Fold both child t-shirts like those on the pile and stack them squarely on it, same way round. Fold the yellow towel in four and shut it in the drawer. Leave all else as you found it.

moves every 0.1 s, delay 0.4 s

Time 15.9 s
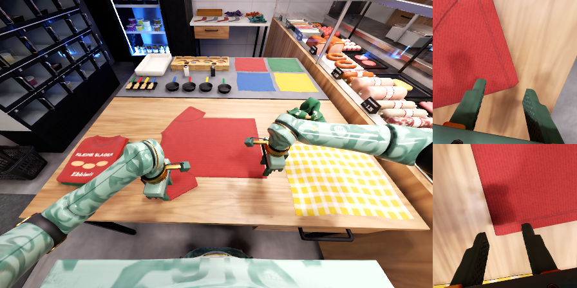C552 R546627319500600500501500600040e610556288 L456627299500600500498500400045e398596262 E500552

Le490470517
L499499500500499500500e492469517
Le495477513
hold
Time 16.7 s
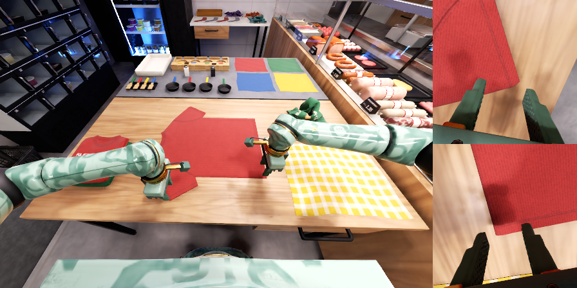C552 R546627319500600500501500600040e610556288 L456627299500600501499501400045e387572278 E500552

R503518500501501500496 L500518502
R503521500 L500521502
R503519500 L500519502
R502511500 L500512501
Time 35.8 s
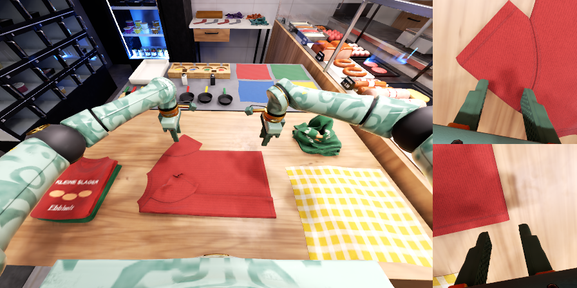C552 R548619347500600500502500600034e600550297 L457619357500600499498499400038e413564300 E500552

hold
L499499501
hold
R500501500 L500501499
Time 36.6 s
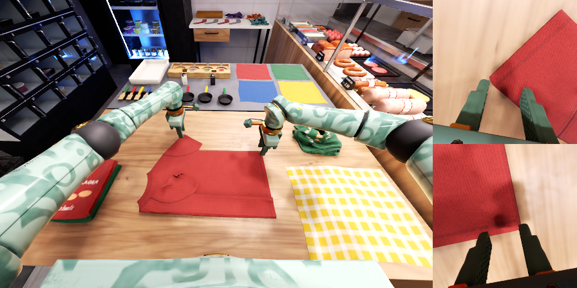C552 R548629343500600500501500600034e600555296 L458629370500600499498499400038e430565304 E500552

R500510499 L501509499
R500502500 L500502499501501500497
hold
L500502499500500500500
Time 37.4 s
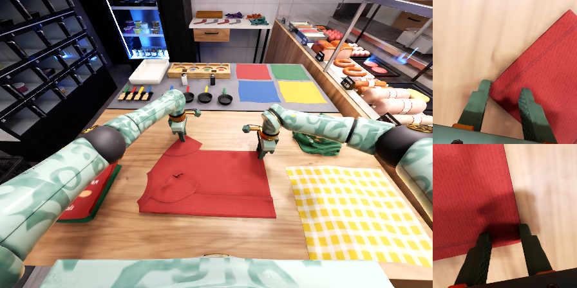C552 R548637343500600500502500600034e598559296 L459636370499600501497501400035e432567303 E500552

hold
R499500501
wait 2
R500499499
hold
R500500500
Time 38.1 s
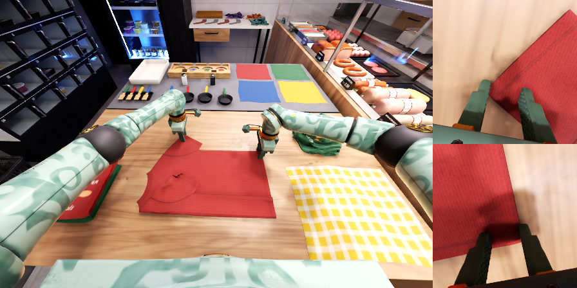C552 R548637343500600500502500600034e598559296 L458636370499600501498501400035e432567303 E500552

R500501500
R500502500
R500503500
R500503500500500500490 L500502499500500500492
R500503498500500499490 L500503498
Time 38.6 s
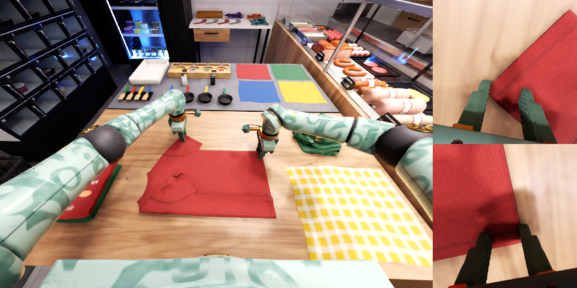C552 R548637343500600500502500600034e598559296 L458636370499600501498501400035e432567303 E500552

R500503497500500499490 L500502497500500500490
R500503496500500500500 L500502496
R500503495500500500490 L499503496500500500492
R500503495 L500503495
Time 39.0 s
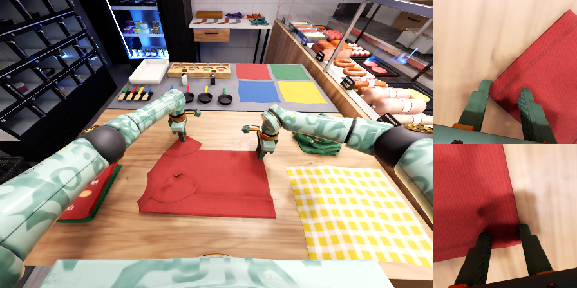C552 R548638343500600500502500600029e598560296 L459636370499600501498501400030e433567303 E500552

R500503496500500500496 L500503495500499500496
R500503495 L499503495
R500503495500500500495 L499503495499500500495
R501503495 L500503495
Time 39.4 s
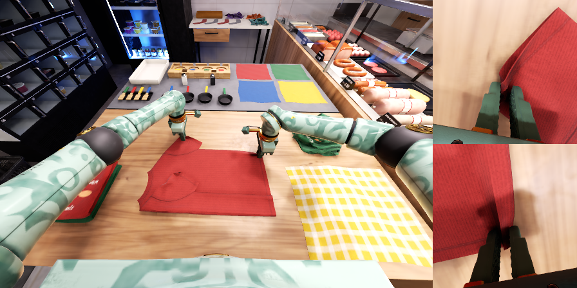C552 R548638342500600500502500600012e598560296 L459636369499600501497501400012e430568303 E500552

R501503496 L499503495
L499503496500500500500
hold
hold
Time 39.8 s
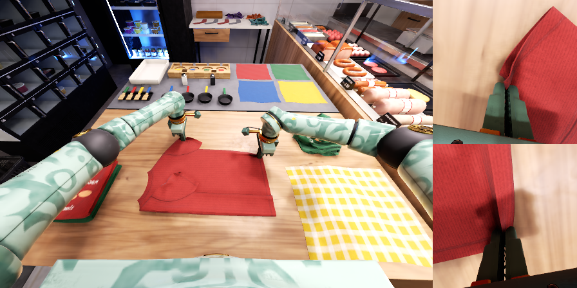C552 R548638341500600501502499600004e599560295 L459636367499600501498501400004e428569302 E500552

R500501497 L500497497500500500500
R500498496500500500500 L500491494501500500500
R501494496501500500500 L499483492502500500500
R500491495502500501500 L499478489502500500500
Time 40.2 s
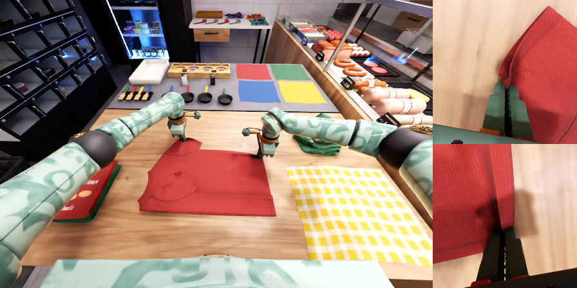C552 R548638340500600501502499600004e600560295 L459636366500600502498502400004e426570301 E500552

R500490495502500501500 L500476487502500499500
R500491495502500500500 L500477486503500499500
R500491494502500500500 L500478485503500500500
R500492494503499500500 L500478484503500500500
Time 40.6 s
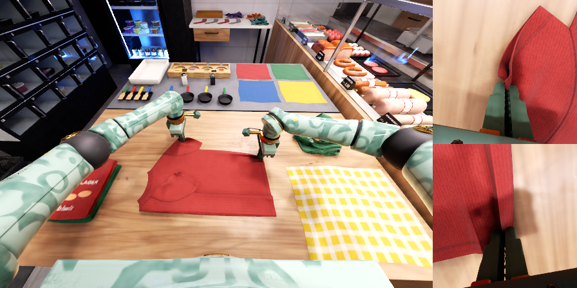C552 R548636339500600501502499600004e601559294 L458632364499600504498504400004e421569300 E500552

R500492493503500500500 L500479483503500500500
R500493493502500500500 L500481481503500500500
R500493493502500500500 L500482480503500500500
R500493492503500499500 L499483480503501500500
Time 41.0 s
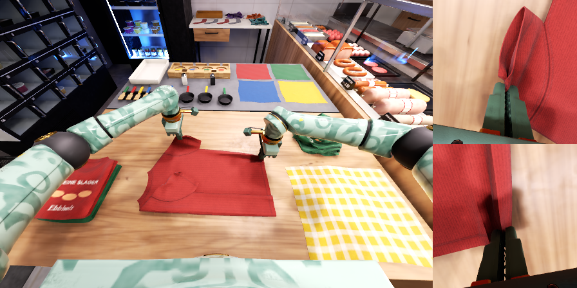C552 R548632337500600505502495600004e604557292 L458622358500600509498509400004e411567298 E500552

R500494491503500499500 L499485478504500499500
R500494491503500500500 L499487477504500500500
R500495492503500500500 L500489476503500500500
R500496491503500500500 L500491476503500500500
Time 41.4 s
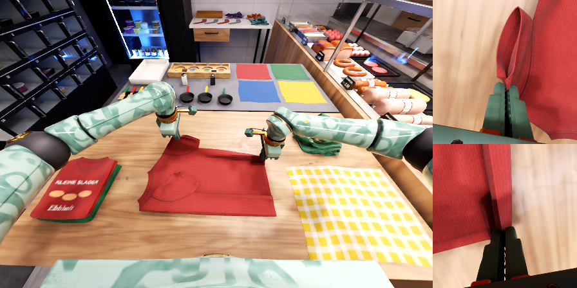C552 R548629334499600509502491600004e607556291 L458613350500599515498515401003e403564295 E500552

R499497491503500500500 L500494475504500500500
R499498490503500500500 L500496475504500500500
R500499490503500500500 L499499474504500500500
R500499491503500500500 L499502474504500500500
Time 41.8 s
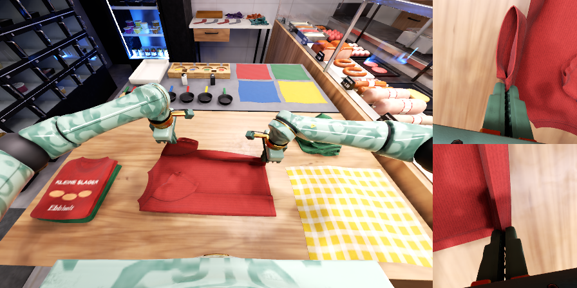C552 R548627330500599514502486599004e609555289 L458608340500598521498521402003e396562291 E500552

R500500491503500500500 L499504475504500500500
R500501490503500500500 L499505475504500500500
R500502490503500500500 L500508476504500500500
R500503491503500500500 L500512477504500500500
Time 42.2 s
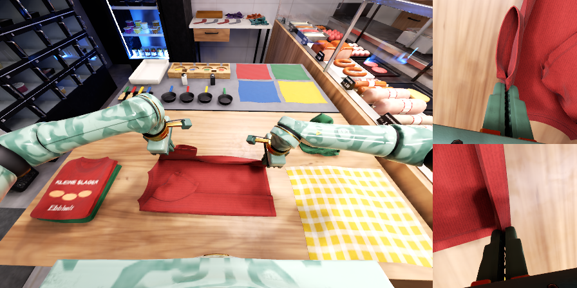C552 R548626326500598518502482598004e612555287 L458606329500596528498528404003e390561287 E500552

R500504492503500500500 L499514478504500500500
R499504493503500499500 L499515480504500500500
R499505493503500499500 L500517481504500500500
R500506493502500500500 L500518482504500500500
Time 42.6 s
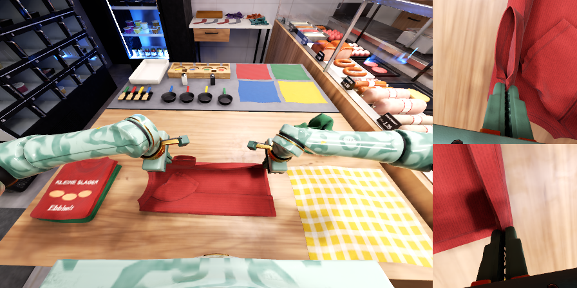C552 R547626322500597523502477597004e614555285 L457608319501594534498534406003e387563283 E500552

R501506493502500500500 L500519483504500500500
R500506494503500500500 L499520485504500500500
R500506495503500500500 L499521486505500500500
R500507495503500500500e500498501 L500521487505500500500
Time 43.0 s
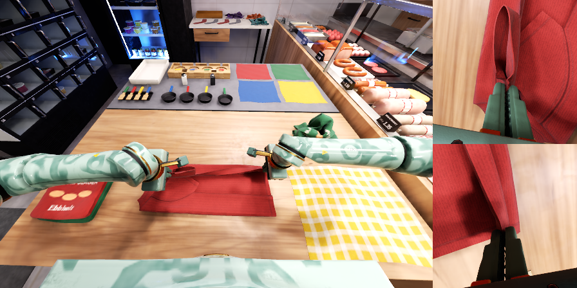C552 R547628319501596527502473596004e614557284 L457616310501592540498540408003e385568278 E500552

R500506496503500500500e498491506 L500517490503501500500
R500504498e496489508 L500512493502501500500
Re497492505 L499506497
L500502499
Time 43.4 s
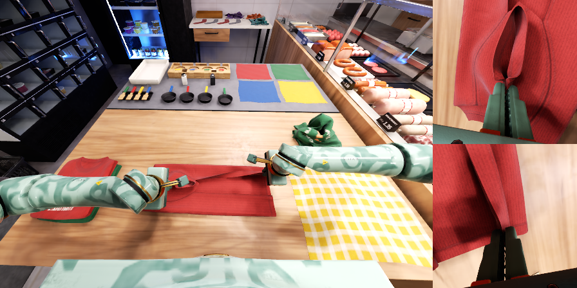C552 R547631316500595531502469595004e615559283 L457625303501589546498546411003e384575272 E500552

hold
hold
hold
hold
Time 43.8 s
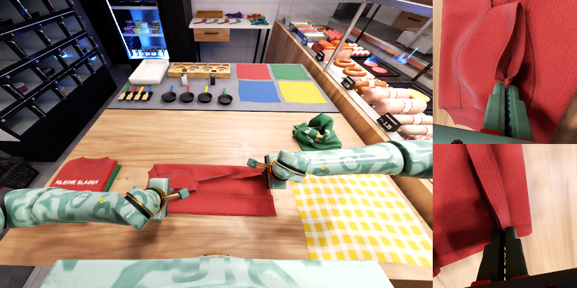C552 R547633315500594533502467594004e614555285 L457631300501587550498550413003e384578269 E500552

hold
R500499499500500500514 L500498499500500500515
R500498498500500500530 L500497499500500500532
R500496497499499500500 L500496499
R500495496498499499500 L500494498
R500493494495500499500 L500491497496499500500
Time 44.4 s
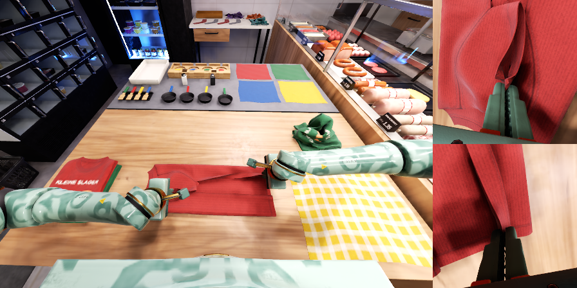C552 R547633315500594533502467594004e614555285 L457631300501587549498549413003e384578269 E500552

R499490491491500500500 L499487497491499500500
R500485490489500501500 L497483499487500500500
R500481488487500501503 L495481501485500501500
R497477487487501500500 L492479504484500501500
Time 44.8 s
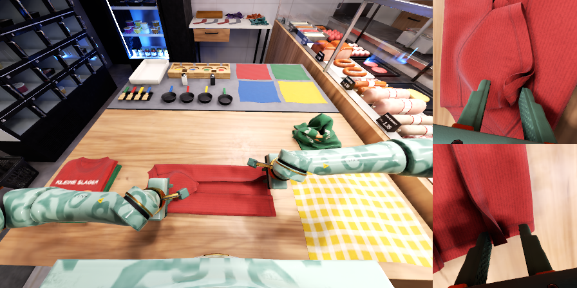C552 R547632314501595532501468595034e614554285 L457629299501587549498549413035e384578269 E500552

R494475487487503500500 L490479508484501501500
R491475489490504501500 L487481513485503501500
R489476492494506501500 L485483515486504500500
R488480494497509500500 L486487513488505500500
